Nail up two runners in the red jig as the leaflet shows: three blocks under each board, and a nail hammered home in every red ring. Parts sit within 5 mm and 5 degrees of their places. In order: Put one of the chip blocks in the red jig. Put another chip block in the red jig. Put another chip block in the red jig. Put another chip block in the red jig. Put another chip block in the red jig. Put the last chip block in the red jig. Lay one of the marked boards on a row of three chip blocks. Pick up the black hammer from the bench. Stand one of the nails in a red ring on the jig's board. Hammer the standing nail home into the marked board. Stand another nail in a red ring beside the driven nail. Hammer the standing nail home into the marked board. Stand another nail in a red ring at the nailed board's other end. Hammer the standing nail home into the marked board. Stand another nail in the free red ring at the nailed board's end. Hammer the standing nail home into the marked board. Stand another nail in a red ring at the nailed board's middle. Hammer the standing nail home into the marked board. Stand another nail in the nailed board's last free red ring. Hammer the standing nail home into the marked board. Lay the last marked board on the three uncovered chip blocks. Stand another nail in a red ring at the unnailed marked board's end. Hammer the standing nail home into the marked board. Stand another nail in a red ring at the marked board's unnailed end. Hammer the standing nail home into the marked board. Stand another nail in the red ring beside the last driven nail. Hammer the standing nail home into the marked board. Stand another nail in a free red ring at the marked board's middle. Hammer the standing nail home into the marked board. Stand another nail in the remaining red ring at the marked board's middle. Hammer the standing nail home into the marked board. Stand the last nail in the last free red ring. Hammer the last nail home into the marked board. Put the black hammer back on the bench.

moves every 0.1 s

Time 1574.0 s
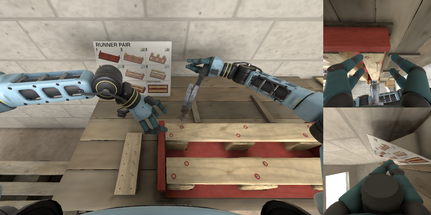C551 R535571380409500542496600491000t519521628i519530641m481517641r481489640e608558285 L498590309557582502498500600059t519538631i519462631m481462631r481538631e394542284 E500550

R499499500496500501500i500441480m500494499
Ri500440478m500490498
Ri500441480m500489498r500499500
Ri500439478m500488498r500500499
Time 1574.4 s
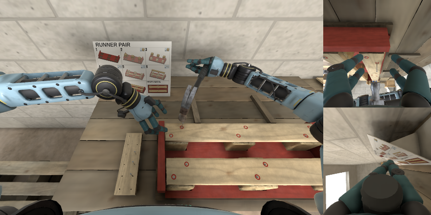C551 R535571380409499542496600492000t519521628i519530641m481515640r481489640e608558285 L498590309557582502498500600059t519538631i519462631m481462631r481538631e394542283 E500550

R500491500495500502500i500441480m500488498
R501478503495500505500i500440478
R507437506484499512500i500441480m500491499e498475505
R515380508464497520500i500440478m500490498e495445505
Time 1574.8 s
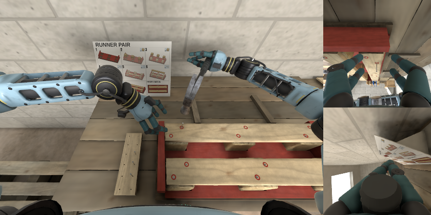C551 R536560381409495542488598486000t519521628i519530641m481517641r481490639e608557285 L498590309557582501498500600059t519538631i519462631m481462631r481538631e394542283 E500550

R512402504i500441480m500487498r500501500e496454505
R497505496497500500500i500440478m500486497r500502500e498502502 Le502502501
R482621491531504483500i500441480m500488497e496558501
R475683490553506473500i500439478m500496499r500500501e483592502
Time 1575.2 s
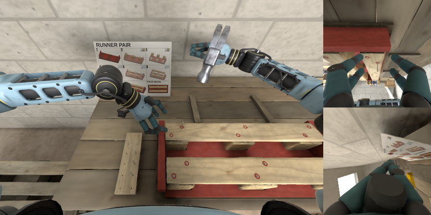C551 R535564382409495541490599490000t519521628i519530641m481505639r481490639e607553287 L498590309557582502498499600059t519538631i519462631m481462631r481538631e394542284 E500550

R482628491537505481500i500441480m500501500r500499501e485565501
R500498497497501500500i500440478m500500499e502499499
R516379503462497517500i500441480m500503501r500498500e515436500
R525319506444495526500i500440478m500504501r500499500e509408503
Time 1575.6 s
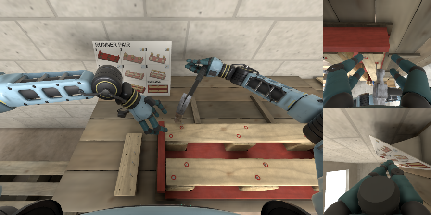C551 R535563382409494542490599491000t519520629i519529641m481519641r481489640e607561285 L498590309557582501498500600059t519538631i519462631m481462631r481538631e394541283 E500550

R517373502457496520500m500497500e502436501
R499500496494500501500m500494499e499498501 Le501501501
R482621492532503483500m500490498r500501500e495558502
R475683490553505473500m500494499e482594503
